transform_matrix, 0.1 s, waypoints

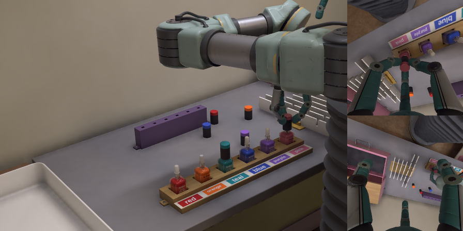R 433 -131 300, 0 0 -100, 0 100 0, 142, tips 0 -82 147, 71 41 147, -71 41 147. L 408 70 89, 0 0 -100, -31 95 0, 19, tips 0 17 146, 15 -9 146, -16 -9 146. Base. Camera -531 749 616, 85 -34 -41, -40 -91 -6
right matrix: -1.000 0.003 -0.003 0.433 0.003 1.000 0.001 -0.131 0.003 0.001 -1.000 0.300; gripper: 0.142; thumb: 0.000 -0.082 0.147; index: 0.071 0.041 0.147; middle: -0.071 0.041 0.147
left matrix: -0.952 -0.306 -0.003 0.408 -0.306 0.952 0.003 0.070 0.002 0.003 -1.000 0.089; gripper: 0.019; thumb: 0.000 0.017 0.146; index: 0.015 -0.009 0.146; middle: -0.016 -0.009 0.146
base: 0.000 0.000 0.000

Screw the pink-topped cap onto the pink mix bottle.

right matrix: -1.000 0.002 -0.002 0.433 0.002 1.000 0.001 -0.131 0.002 0.001 -1.000 0.300
left matrix: -0.983 0.183 0.003 0.407 0.183 0.983 -0.002 0.069 -0.004 -0.001 -1.000 0.085; gripper: 0.003; thumb: 0.000 0.014 0.145; index: 0.012 -0.007 0.145; middle: -0.013 -0.007 0.145
